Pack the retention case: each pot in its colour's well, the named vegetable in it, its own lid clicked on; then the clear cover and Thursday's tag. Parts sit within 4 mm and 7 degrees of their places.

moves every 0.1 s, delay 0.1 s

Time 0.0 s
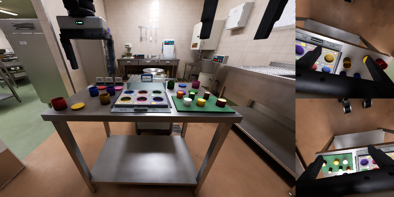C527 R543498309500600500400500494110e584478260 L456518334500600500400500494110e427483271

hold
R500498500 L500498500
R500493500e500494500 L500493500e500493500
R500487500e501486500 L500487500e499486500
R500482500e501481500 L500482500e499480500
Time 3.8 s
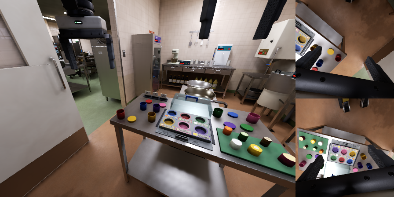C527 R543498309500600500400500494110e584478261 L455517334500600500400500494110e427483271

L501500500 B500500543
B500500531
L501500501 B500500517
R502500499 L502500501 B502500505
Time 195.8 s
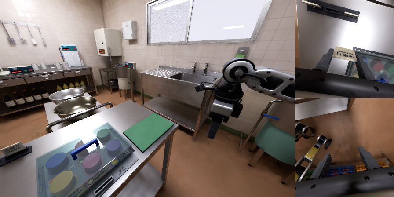C527 R560571318500600500566500575069e615536277 L377560303499600500569500572055e370535237

L554501494
L554501494
L553501494
L553501494
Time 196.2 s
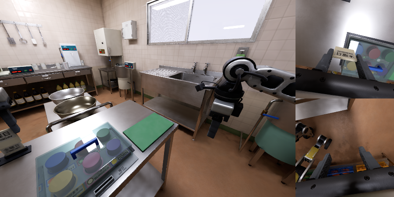C527 R560570318500600500566500575069e615536277 L397559300499600501569500572055e371533239

L554501494
L554501494e507487521
L554501494
L554501494
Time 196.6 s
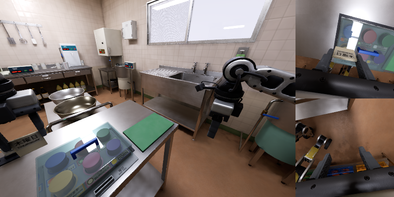C527 R560570318500600500566500575069e615536277 L423559297499600501569500572055e374527249

L554502494
L554502494
L553504494
L548514494
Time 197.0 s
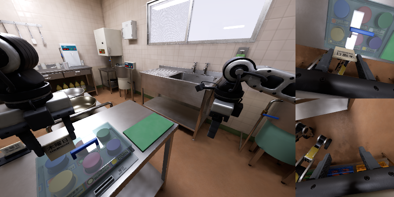C527 R560570318500600500566500575069e615536277 L444560294499600500569500572055e380522261

L542527495e523495529
L532539496e519503524
L522546498
L513547499
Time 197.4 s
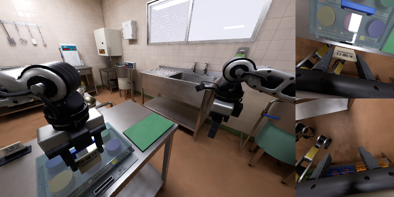C527 R560570318500600500566500575069e615536277 L460573292499600500569500572055e390520274

L507543499
L503532499
L500520500
L500509500
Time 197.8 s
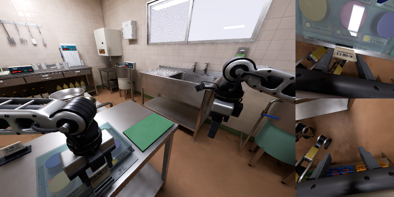C527 R560570318500600500566500575069e615536277 L463590292500600500569500572055e392529279

hold
hold
hold
L499501501499500501500
L500503501498500503500
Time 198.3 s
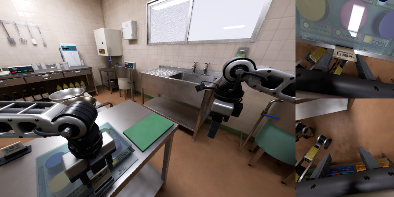C527 R560570318500600500566500575069e615536277 L463591292500600500569501572055e392529279

L500506500496500504500
L500507500495500504500
L500505500496500503500
L500503500498500502500
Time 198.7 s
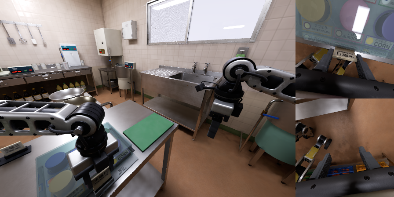C527 R560570318500600500566500575069e615536277 L463593292495600494569508572055e395530282

L500503500
L501504501
L502504502
L502503502
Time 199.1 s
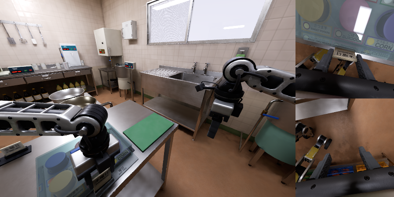C527 R560570318500600500566500575069e615536277 L463595292493600493569510572055e397531283

L501502501502499499500
L499503499503500497500
L498504499504500496500
L499504498503500497500
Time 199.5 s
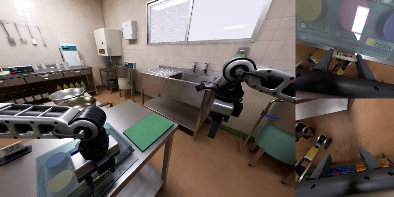C527 R560570318500600500566500575069e615536277 L463596292496600496569505572055e395531282

L499502499502500498500
hold
L500500500
hold
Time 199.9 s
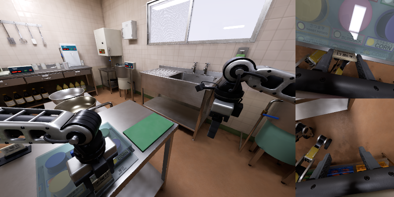C527 R560570318500600500566500575069e615536277 L463597292499600499569502572055e393532280

L500501500
L499503500501500500500
L499504499501500499500
L499504499501500499500
L500504500501500499510
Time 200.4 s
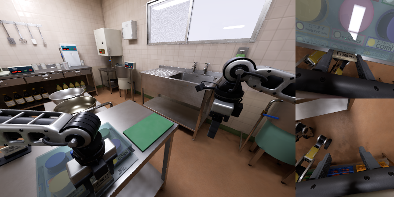C527 R560570318500600500566500575069e615536277 L463598292500600500569500572055e393533280

L500503500500500500500
L500501500
hold
hold
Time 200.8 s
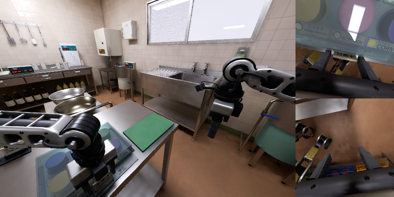C527 R560570318500600500566500575069e615536277 L463599292500600500569500572065e392534280

hold
L500493500
L500484500e500489498
L500472500e499482496
L500460500
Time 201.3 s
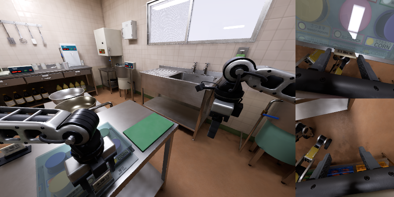C527 R560570318500600500566500575069e615536277 L463594292500600500569500572065e392531279

L500452500
L497449500
L488452499
L476457498500501500500
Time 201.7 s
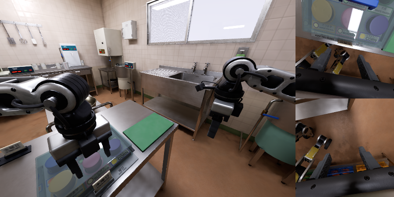C527 R560570318500600500566500575069e615536277 L460570292500600500569500572065e390520274

L463470497500502500500
L453483496500503500500
L448493495
L447498495499502501500
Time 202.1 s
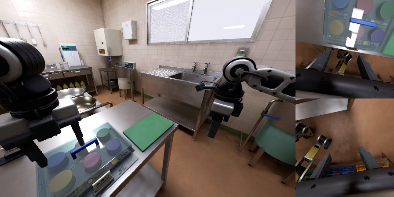C527 R560570318500600500566500575069e615536277 L441561290500600501571499570065e379523258

L448500496499503501500
L447501496500503500500
L447501496500503500500
L447500496500502501500
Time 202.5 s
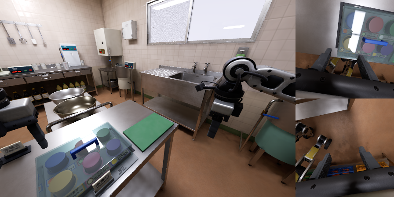C527 R560570318500600500566500575069e615536277 L421561288501600500574499567065e372530244

L447500496500502501500
L449501496500502501500
L458501497500502501500
L467501499500502501500
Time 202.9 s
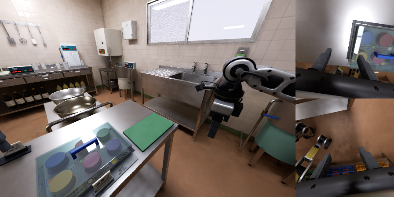C527 R560570318500600500566500575069e615536277 L399561286501600500576500565065e369537229

L472502500
L471505498500501501500
L467512497500502501500
L468517497
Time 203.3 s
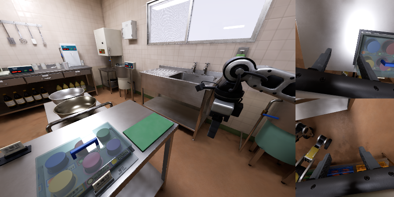C527 R560570318500600500566500575069e615536277 L383564286500600500578500562065e369540222

L480518499500501500500
L492514500
L498507500
hold
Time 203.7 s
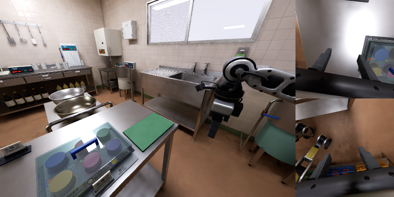C527 R560570318500600500566500575069e615536277 L378570285500600500579500562065e370541219

hold
hold
hold
hold
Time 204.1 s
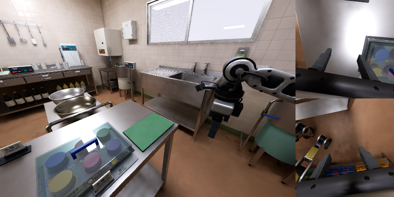C527 R560570318500600500566500575069e615536277 L378570285500600500579500562065e370541218

hold
hold
hold
hold
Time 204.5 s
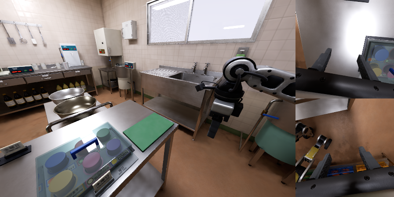C527 R560570318500600500566500575069e615536277 L378570285500600500579500562065e370541218

done
